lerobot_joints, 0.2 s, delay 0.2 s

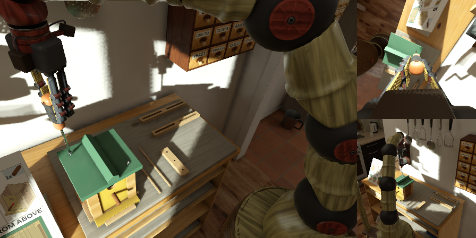R joints -24 20 13 65 0 81 -81, 630 264 359, 0 0 -100, 97 26 0, 30. Torso joints 177. Base. Camera 169 435 739, 41 -62 -67, -78 -62 10
{"j1.pos": -23.7, "j2.pos": 19.9, "j3.pos": 13.4, "j4.pos": 65.4, "j5.pos": -0.2, "j6.pos": 80.9, "j7.pos": -81.1, "grip.pos": 23, "t1.pos": 176.6, "forward.pos": 0.0, "left.pos": 0.0, "turn_left.pos": 0.0}

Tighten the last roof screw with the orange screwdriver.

{"j1.pos": -23.8, "j2.pos": 19.8, "j3.pos": 13.6, "j4.pos": 65.8, "j5.pos": 0.0, "j6.pos": 80.9, "j7.pos": -29.8, "grip.pos": 0, "t1.pos": 176.4, "forward.pos": 0.0, "left.pos": 0.1, "turn_left.pos": 0.0}
